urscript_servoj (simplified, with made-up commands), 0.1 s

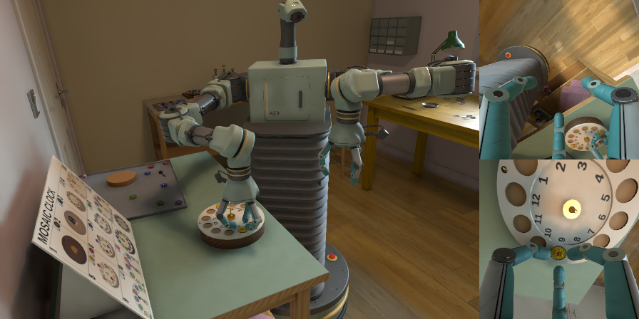R joints 84 18 -85 78 -133 112 90, 566 -76 851, 0 0 -100, -39 92 0, 28, tips 0 -23 134, 19 11 134, -18 10 133. L joints 104 45 -95 122 -113 108 69, 410 189 947, 0 0 -100, 90 44 0, 80, tips 0 48 147, 42 -24 147, -41 -24 146. Torso joints 295. Base. Camera 1308 112 1368, -89 -22 -39, -21 97 -6
right: servoj([1.4603, 0.3131, -1.4753, 1.3576, -2.3275, 1.9618, 1.5623])
right: rq_move(205)
right: set_thumb([0.000, -0.023, 0.134])
right: set_index([0.019, 0.011, 0.134])
right: set_middle([-0.018, 0.010, 0.133])
left: servoj([1.8153, 0.7830, -1.6562, 2.1321, -1.9806, 1.8809, 1.1962])
left: rq_move(112)
left: set_thumb([0.000, 0.048, 0.147])
left: set_index([0.042, -0.024, 0.147])
left: set_middle([-0.041, -0.024, 0.146])
set_torso([0.295])
set_base([0.000, 0.000, 0.0000])

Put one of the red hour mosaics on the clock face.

right: servoj([1.4612, 0.3127, -1.4751, 1.3565, -2.3266, 1.9624, 1.5613])
right: rq_move(211)
right: set_thumb([0.000, -0.020, 0.133])
right: set_index([0.017, 0.010, 0.133])
right: set_middle([-0.017, 0.010, 0.132])
left: set_thumb([0.000, 0.048, 0.146])
left: set_index([0.041, -0.024, 0.147])
left: set_middle([-0.041, -0.023, 0.146])
set_base([0.000, 0.000, 0.0001])
